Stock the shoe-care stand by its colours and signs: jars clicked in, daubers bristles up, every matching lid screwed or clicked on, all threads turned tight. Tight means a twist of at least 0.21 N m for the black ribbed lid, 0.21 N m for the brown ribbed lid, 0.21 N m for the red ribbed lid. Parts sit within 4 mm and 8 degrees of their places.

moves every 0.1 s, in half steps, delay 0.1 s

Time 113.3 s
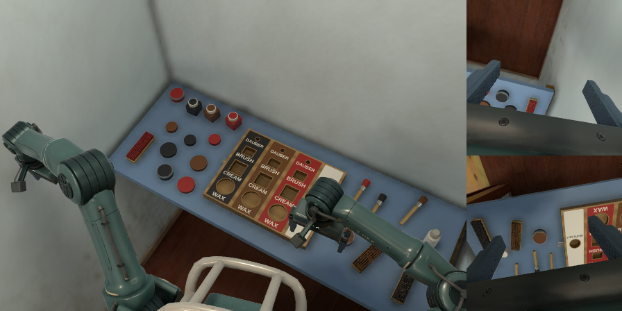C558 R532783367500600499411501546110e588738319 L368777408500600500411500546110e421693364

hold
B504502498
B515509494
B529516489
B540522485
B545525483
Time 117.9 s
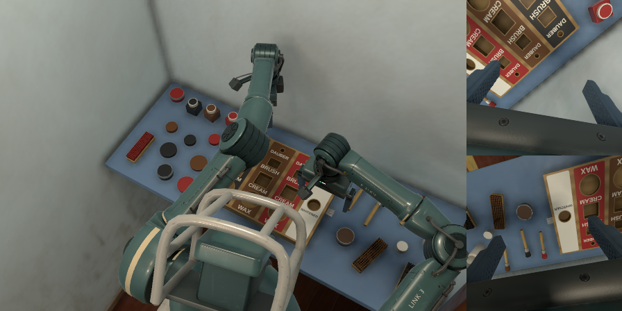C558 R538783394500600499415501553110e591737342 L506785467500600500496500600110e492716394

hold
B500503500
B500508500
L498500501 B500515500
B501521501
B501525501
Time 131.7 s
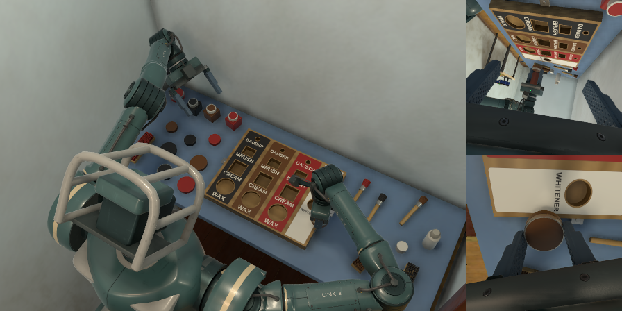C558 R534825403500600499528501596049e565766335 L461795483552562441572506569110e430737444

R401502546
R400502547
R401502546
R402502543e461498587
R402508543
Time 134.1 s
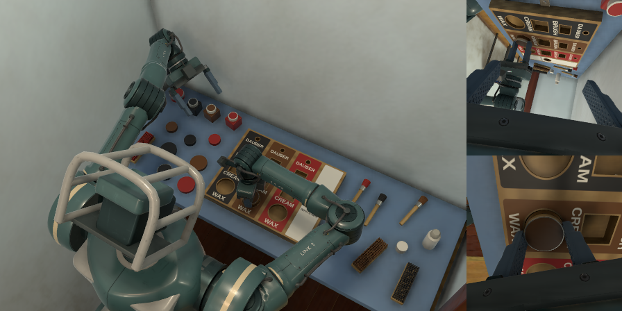C558 R491835423499600500528501596049e548772373 L461795483552562441572506569110e430737444

hold
hold
R500500500500500500517
hold
hold
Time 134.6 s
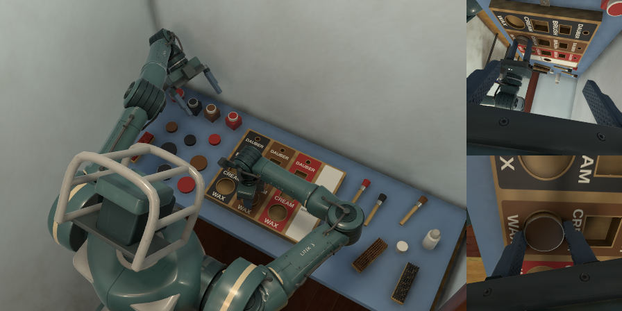C558 R491835423499600500528500596059e548773373 L461795483552562441572506569110e430737444

hold
hold
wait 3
R503482498
R514464496500502500489
R542460488500504500500
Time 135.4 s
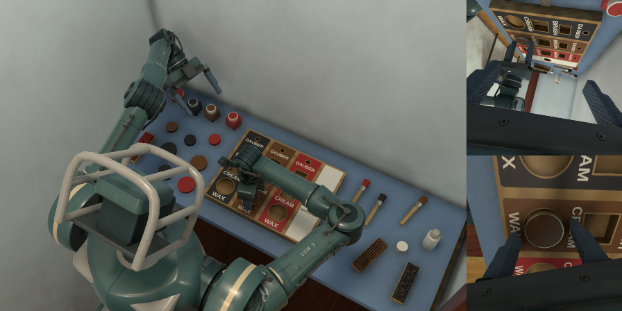C558 R493831422499600500529500596066e549771372 L461795483552562441572506569110e430737444

R571466478500508500500
R591474473500510500500
R599482470500512500500
R602486471500512500500
R602486471499512498500
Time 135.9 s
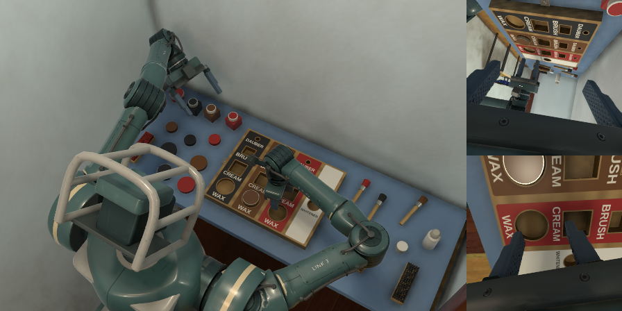C558 R517825415499600500538500593055e560767353 L461795483552562441572506569110e430737444

R599488470499512498500
R601488469500512500500e521486431
R602488471500512500500
R602488471499512498500
R601488469497512499500
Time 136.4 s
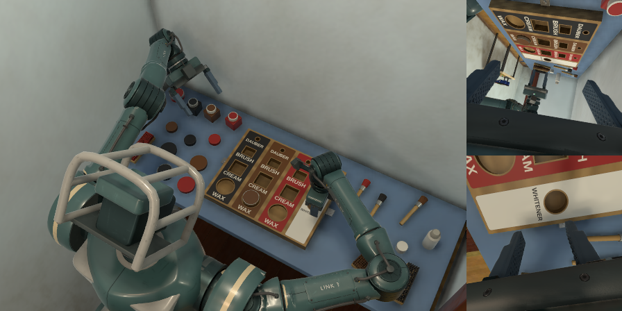C558 R542821408499600500547500588055e565765338 L461795483552562441572506569110e430737444

R601488469500512500500
R599488470500512500500
R602488471499512498500
R600488472499512498500
R599488470499512498500
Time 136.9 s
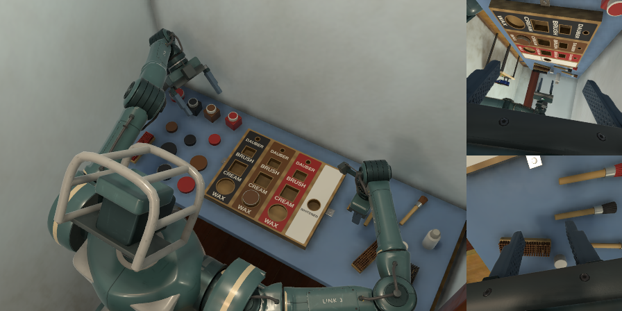C558 R573818399499600500558501581055e566764325 L461795483552562441572506569110e430737444

R601486469499512498500
R602486471502512499500
R600488472502512499500
R599490470499512498500e499490514
R597494471499512498500e499490526
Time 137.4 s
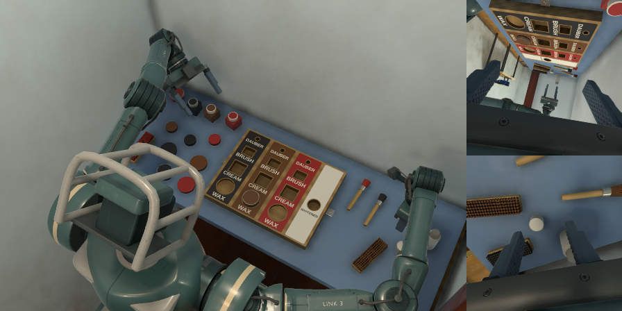C558 R601814391499600500567501574055e566763325 L461795483552562441572506569110e430737444

R594502473499512498500e498494536
R570514481499508498500
R544518487501506497500
R520514495
hold
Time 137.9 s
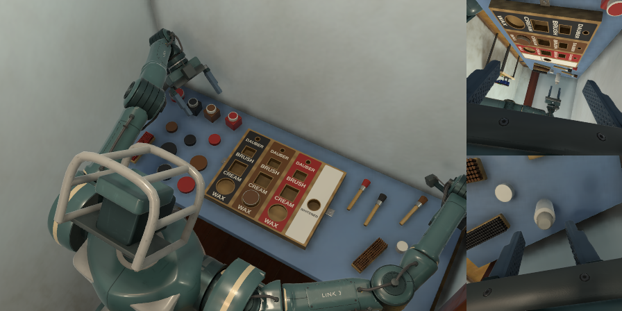C558 R617817386500600500572500569055e566763331 L461795483552562441572506569110e430737444

hold
hold
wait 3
R499500503
hold
hold
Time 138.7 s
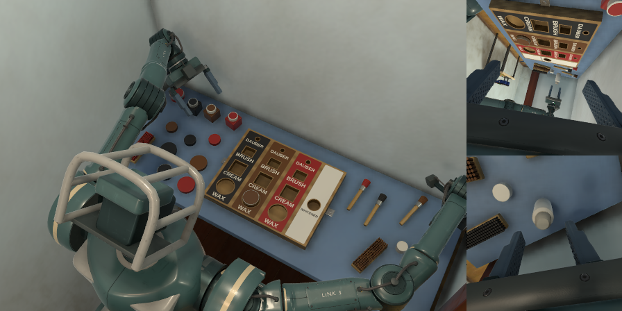C558 R617817386500600500572500569055e566763332 L461795483552562441572506569110e430737444

hold
R498516501
R495532503498500501500
R497544502
R498548501
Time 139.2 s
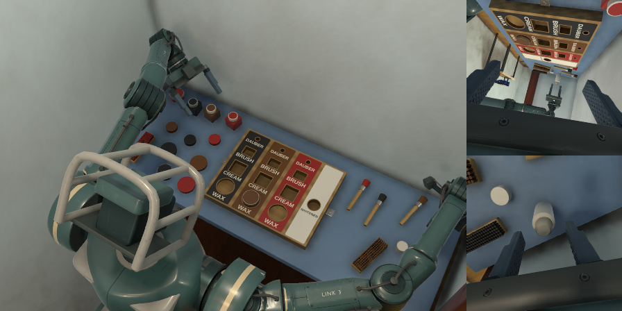C558 R616823387500600499572501569055e565766332 L461795483552562441572506569110e430737444

R499542498
R499530498
R500516500
hold
hold
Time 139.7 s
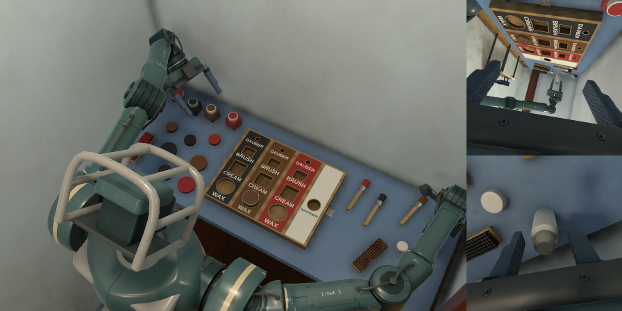C558 R616830387500600499572501569055e565769332 L461795483552562441572506569110e430737444

R500498500500500500467
hold
hold
hold
hold
hold
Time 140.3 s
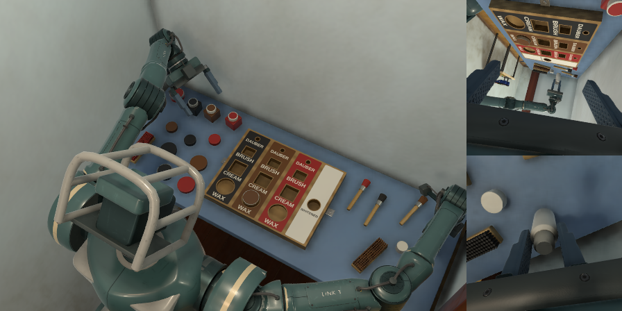C558 R616830387500600499572501569032e565768332 L461795483552562441572506569110e430737444

hold
hold
R495478503500500500490
R484458508
R455454518
R428460527
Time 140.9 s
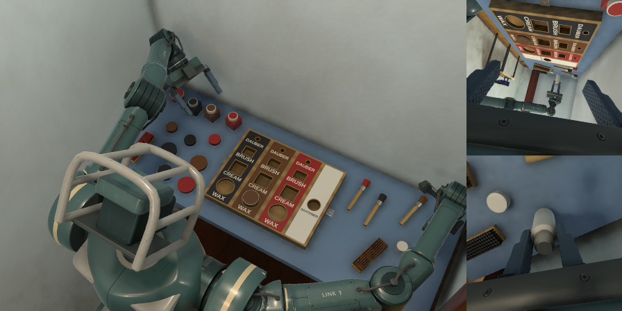C558 R613824388500600499572501569031e566766329 L461795483552562441572506569110e430737444

R410472533
R405482537
R403492538
R402494539
R401496537
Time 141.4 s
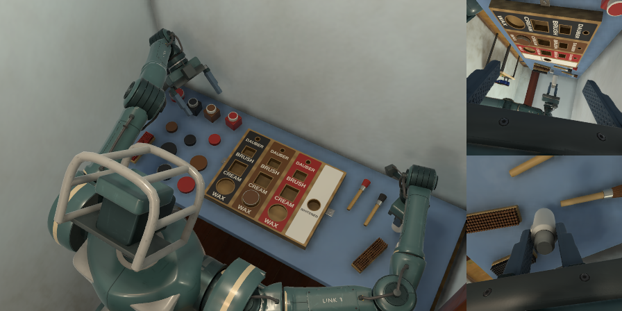C558 R588819397500600499572501569031e566765327 L461795483552562441572506569110e430737444

R402496536e497494518
R403496538e498490527
R402494539
R403496538
R403496538
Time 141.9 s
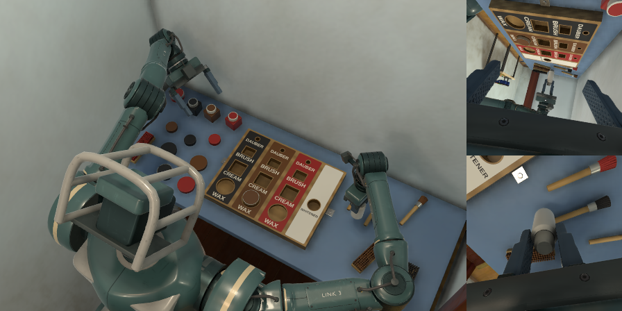C558 R561817408500600499572501569031e565763335 L461795483552562441572506569110e430737444

R405502537
R411510535
R436518525
R462520514
R481514507501500502500
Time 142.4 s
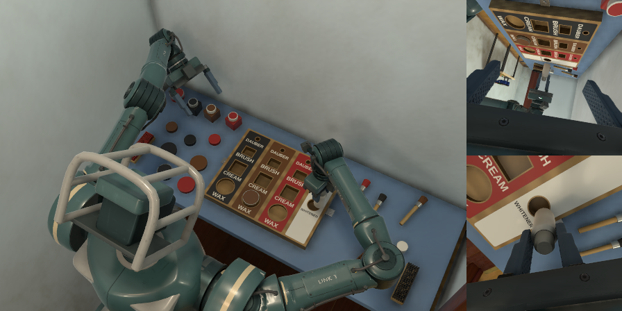C558 R540819416500600499572501569031e563765345 L461795483552562441572506569110e430737444

hold
hold
hold
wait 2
R502500499
hold
